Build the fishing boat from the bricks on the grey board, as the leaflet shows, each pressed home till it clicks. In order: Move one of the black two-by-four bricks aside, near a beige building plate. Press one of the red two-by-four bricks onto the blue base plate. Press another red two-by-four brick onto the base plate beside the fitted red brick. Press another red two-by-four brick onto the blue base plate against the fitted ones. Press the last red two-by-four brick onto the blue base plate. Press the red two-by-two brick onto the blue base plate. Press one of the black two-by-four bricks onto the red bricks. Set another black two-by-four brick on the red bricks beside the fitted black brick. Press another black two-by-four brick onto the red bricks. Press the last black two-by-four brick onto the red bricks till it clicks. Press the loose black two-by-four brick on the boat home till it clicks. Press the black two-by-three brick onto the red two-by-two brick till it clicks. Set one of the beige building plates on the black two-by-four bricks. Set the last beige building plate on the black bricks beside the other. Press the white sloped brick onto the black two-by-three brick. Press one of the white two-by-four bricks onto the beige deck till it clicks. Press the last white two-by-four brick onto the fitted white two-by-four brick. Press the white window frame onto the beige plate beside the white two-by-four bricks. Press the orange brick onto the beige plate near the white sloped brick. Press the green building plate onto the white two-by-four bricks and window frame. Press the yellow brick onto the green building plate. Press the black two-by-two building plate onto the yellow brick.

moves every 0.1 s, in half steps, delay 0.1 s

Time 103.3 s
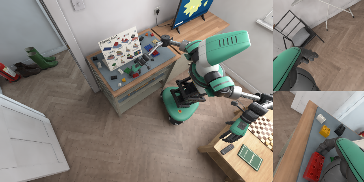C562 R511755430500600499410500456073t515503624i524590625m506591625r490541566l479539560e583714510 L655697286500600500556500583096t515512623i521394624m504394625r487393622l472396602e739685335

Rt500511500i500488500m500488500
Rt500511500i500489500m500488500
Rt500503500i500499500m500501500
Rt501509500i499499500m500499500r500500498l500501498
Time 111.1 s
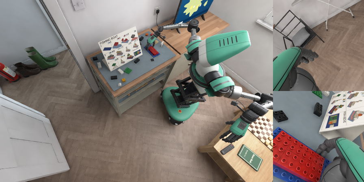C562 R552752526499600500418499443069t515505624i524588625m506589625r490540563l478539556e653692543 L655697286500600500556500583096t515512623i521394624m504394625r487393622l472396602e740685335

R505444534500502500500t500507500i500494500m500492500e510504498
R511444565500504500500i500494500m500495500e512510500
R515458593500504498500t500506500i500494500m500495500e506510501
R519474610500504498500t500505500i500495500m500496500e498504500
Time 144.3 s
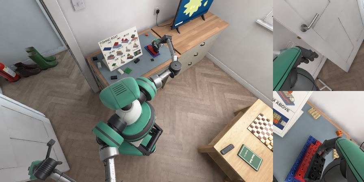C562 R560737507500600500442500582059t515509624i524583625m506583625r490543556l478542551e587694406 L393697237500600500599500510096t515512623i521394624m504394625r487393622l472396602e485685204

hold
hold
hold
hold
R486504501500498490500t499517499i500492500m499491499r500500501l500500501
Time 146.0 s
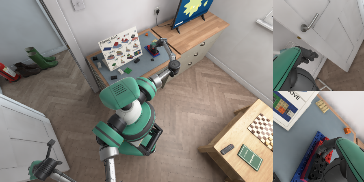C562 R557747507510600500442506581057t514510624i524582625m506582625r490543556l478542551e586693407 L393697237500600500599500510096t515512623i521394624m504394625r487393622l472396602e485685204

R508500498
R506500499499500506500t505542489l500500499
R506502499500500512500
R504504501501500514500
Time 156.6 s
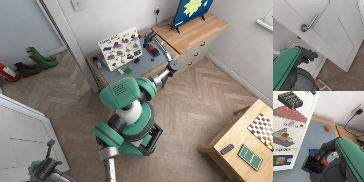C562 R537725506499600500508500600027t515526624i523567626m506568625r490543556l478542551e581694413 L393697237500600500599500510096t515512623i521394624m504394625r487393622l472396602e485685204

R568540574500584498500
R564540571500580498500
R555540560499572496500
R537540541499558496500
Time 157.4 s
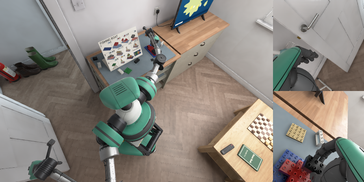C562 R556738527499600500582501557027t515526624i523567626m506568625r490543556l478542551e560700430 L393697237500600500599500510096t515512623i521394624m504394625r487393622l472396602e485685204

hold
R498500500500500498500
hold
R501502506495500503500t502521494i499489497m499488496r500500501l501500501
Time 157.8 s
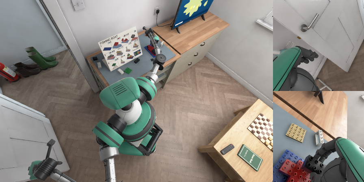C562 R556738527500600500582500557027t515526624i523567626m506568625r490543556l478542551e559700430 L393697237500600500599500510096t515512623i521394624m504394625r487393622l472396602e485685204

R504508518486502509500t504534488i498482494m499482493
R499520516484502510500t504537485i498481493m499481492
R495530507t504538484i498480493m499480491
R500530502r500500499
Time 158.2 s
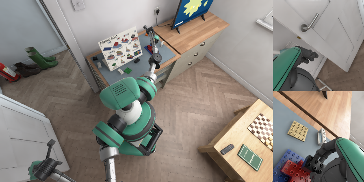C562 R556741529495599491582509556025t515526624i524566625m506567625r490543557l479542551e548701434 L393697237500600500599500510096t515512623i521394624m504394625r487393622l472396602e485685204

R502526500l500500499
R500520500
R500514500
R500508500
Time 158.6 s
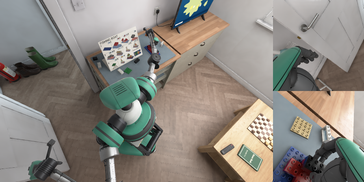C562 R556747529495599491582509556025t515526624i524566625m505566625r490543556l478542551e549703434 L393697237500600500599500510096t515512623i521394624m504394625r487393622l472396602e485685204

R500504500
R500502498
R499500494
R498500492
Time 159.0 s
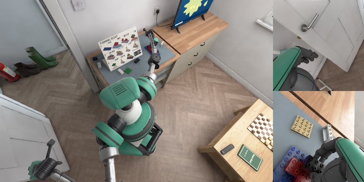C562 R556747529495600491582509556025t515526624i524566625m505567625r490543556l478542551e550703434 L393697237500600500599500510096t515512623i521394624m504394625r487393622l472396602e485685204

R498500492
R499500494502500500500
R499500494507500496500
R497502496511500496500
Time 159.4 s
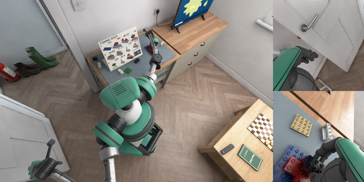C562 R556748527497600494582506556025t515526624i524566625m505567625r490543556l478542551e555702432 L393697237500600500599500510096t515512623i521394624m504394625r487393622l472396602e485685204

R500504498512500498500
R500508498510500498500
R498516498
R498522500
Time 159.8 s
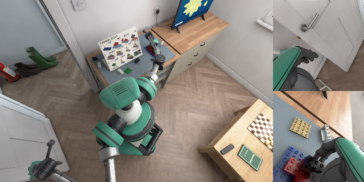C562 R556748527499600501583501556025t514526624i524566625m505567625r490543556l478542551e560701430 L393697237500600500599500510096t515512623i521394624m504394625r487393622l472396602e485685204

R498528502
R498530502
hold
hold
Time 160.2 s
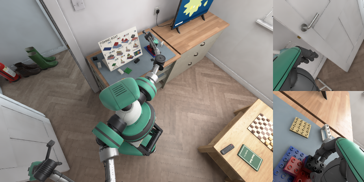C562 R556749527498600502583500556025t514526624i524566625m505567625r490543556l478542551e560701430 L393698236500600500599500510096t515512623i521394624m504394625r487393622l472396602e485685204

hold
R498514500498500500500
R498506500500500500500
R500502500
R500498500t504530489i497485495m500485494
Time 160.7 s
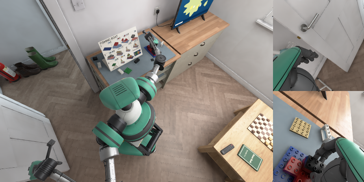C562 R556749527498600502583500556025t514526624i524566625m505567625r490543556l478542551e561701429 L393697237500600500599500510096t515512623i521394624m504394625r487393622l472396602e485685204

Rt501511498i499495499m500495499
Rt500499500i500501500m500501500
Rt500499500i501501500
Rt500499500i500502500m500501500
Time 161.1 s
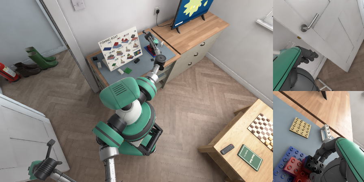C562 R556749527498600502583500556030t514524625i524568626m506569626r490543556l478542551e561701429 L393697237500600500599500510096t515512623i521394624m504394625r487393622l472396602e485685204

Rt500498500i500502500m500502500
Rt500495500i500505500m500505500r500499501l500499501
Rt501496500i500503500r500497503
Rt501498500m500502500r500498506l500499504
Rt501501500m500499500r500499504
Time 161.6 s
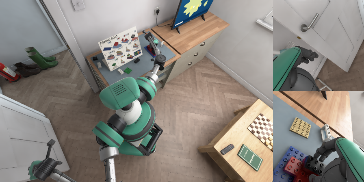C562 R556749527498600502583500556038t514520625i524572626m506573626r490541558l478541552e561701429 L393697237500600500599500510096t515512623i521394624m504394625r487393622l472396602e485685204

R500496498r500500503l501499506
R500476498r500500502
R498456492500498500500t500498500i499502500m501503500r500500502l501499504
R486452464500494500500t500492500i499508500m501508500r500500502l500500502
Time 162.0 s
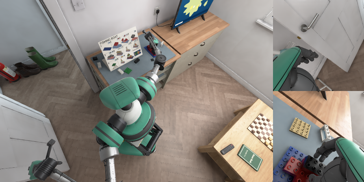C562 R555744526498600502582500557037t515521625i524573626m506573626r490540563l479539558e562700429 L393697237500600500599500510096t515512623i521394624m504394625r487393622l472396602e485685204

R474458432500490500500t500487500i500513500m500513500r500500502e565474460
R449476413498488498500t500484500i500516500m500516500r500500502e562476454
R428494407498486498500t500485500i500514500m500514500r500500502e546484464
R414502410498486498500
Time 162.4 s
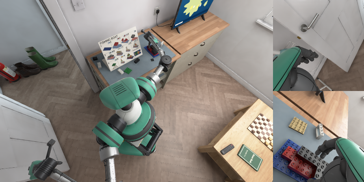C562 R548738512499600502578499563067t515506625i524588626m506588626r490540565l478539559e574695420 L393697237500600500599500510096t515512623i521394624m504394625r487393622l472396602e485685204

R408504411496486501500
R406502411496486501500
R408500413496486501500
R414502418496486501500
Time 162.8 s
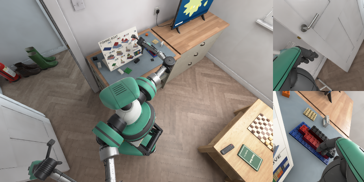C562 R529739492500600501571499570080t515499625i524594626m506594626r490540566l479539559e576694418 L393697237500600500599500510096t515512623i521394624m504394625r487393622l472396602e485686204

R421506426498488500500
R442516447498490500500
R464526467498492500500
R485520485
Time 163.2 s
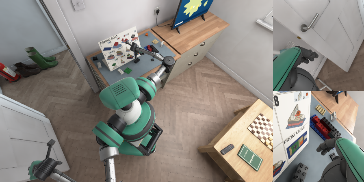C562 R515741479500600501565499576080t515499625i524594626m506594626r490540566l479539559e575694420 L393697237500600500599500510096t515512623i521394624m504394625r487393622l472396602e485686204

R495508495498498500500
hold
hold
hold
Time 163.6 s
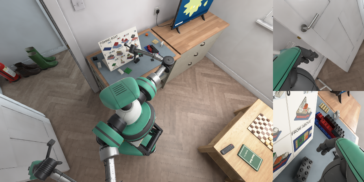C562 R513743477500600500564500577080t515499625i524594626m506594626r490540566l479539559e575694420 L393697237500600500599500510096t515512623i521394624m504394625r487393622l472396602e485686204

hold
R500498502
hold
R498498500
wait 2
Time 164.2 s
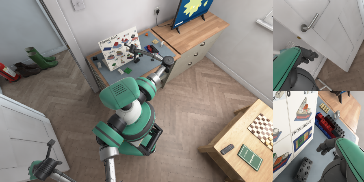C562 R513742478500600500564500577080t515499625i524594626m506594626r490540566l479539559e574694420 L393697237500600500599500510096t515512623i521394624m504394625r487393622l472396602e485686204

hold
R495512503
R491524506
R489536506
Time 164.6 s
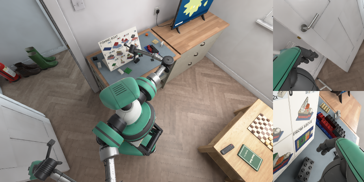C562 R512745478500600500564500577080t515499625i524594626m506594626r490540566l479539559e573695421 L393697237500600500599500510096t515512623i521394624m504394625r487393622l472396602e485686204

R491542506502500498500
R495542503
R498534500
R502522500
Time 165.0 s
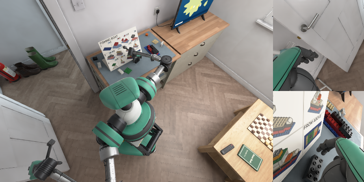C562 R511754479501600500564499577080t515499625i524594626m506594626r490540566l479539559e571696422 L393697237500600500599500510096t515512623i521394624m504394625r487393622l472396602e485686204

R502512500
R500504500
hold
Rt500502500i500499500m500498500
Rt500508500i500493500m500492500
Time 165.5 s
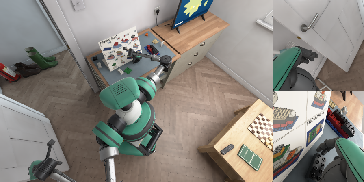C562 R511755479501600501564499577080t515499625i524594626m506594626r490540566l479539559e571696422 L393697237500600500599500510096t515512623i521394624m504394625r487393622l472396602e485686204

Rt500511500i500489500m500488500
Rt500511500i500490500m500488500
Rt500510500i500490500m500488500
Rt500501500i500501500m500499500
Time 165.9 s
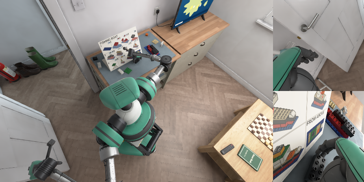C562 R511755479501600501564499577061t515508625i524584626m506583626r490540566l479539559e571696422 L393697237500600500599500510096t515512623i521394624m504394625r487393622l472396602e485686204

Rt500506500i500500499m500498499r500500499l500500499
Rt501512499i500498499m500496498r500500497l501500497
R500498500t501513499i499495499m500494498
R500492500t500514499i499493500m500492498r500500497l501501497
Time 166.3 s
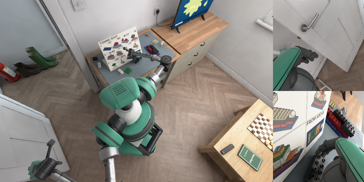C562 R511755479501600501564499577060t515509624i524584625m507583625r490540564l479539558e571696422 L393697237500600500599500510096t515512623i521394624m504394625r487393622l472396602e485686204

R500482500i499492500m500491499r500500497
R500466500r500500497l500500498
R500454498i500493500r500500497l500500498
R500468498
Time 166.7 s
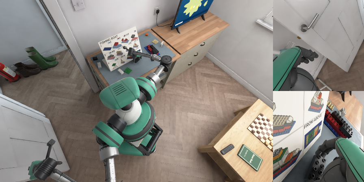C562 R511750479501600501564499577059t515509624i523583625m507583625r490540561l479540555e572695422 L393697237500600500599500510096t515512623i521394624m504394625r487393622l472396602e485686204

R500488500r500501497l500501498
hold
R500500500
R502498502r499501499l500501498
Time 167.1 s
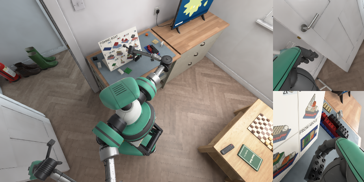C562 R511747479501600501564499577059t515509624i524583625m507583626r491541557l479541552e572695422 L393697237500600500599500510096t515512623i521394624m504394625r487393622l472396602e485686204

R510480508500492500500
R523462520500478502500e524492479
R545452542498458502500r500501499e543488460
R570452563498442500500
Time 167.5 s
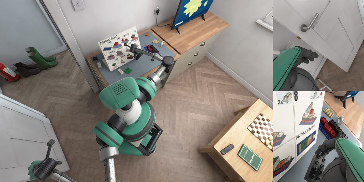C562 R516740484500600500550500587059t515509624i524583625m507583626r490542557l478542551e577694417 L393697237500600500599500510096t515512623i521394624m504394625r487393622l472396602e485685204

R588462580500430500500
R598474588500424500500
R598484588502424500500
R593492585502428502500e505518497
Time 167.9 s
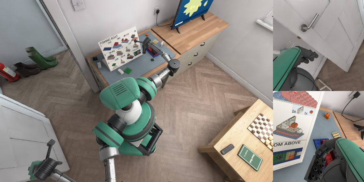C562 R535735502501600499498501600059t515509624i524583625m507583626r490542556l478542551e585691408 L393697237500600500599500510096t515512623i521394624m504394625r487393622l472396602e485685204

R580498581502434502500
R564500581502440502500
R539506570502446500500
R505520546502454500500
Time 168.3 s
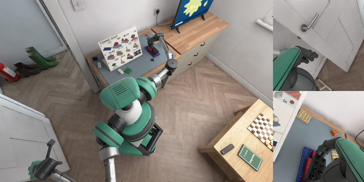C562 R548735520500600499451501587059t515509624i524583625m507583626r490542556l478542551e578697417 L393697237500600500599500510096t515512623i521394624m504394625r487393622l472396602e485685204

R487526525502468500500
hold
hold
hold
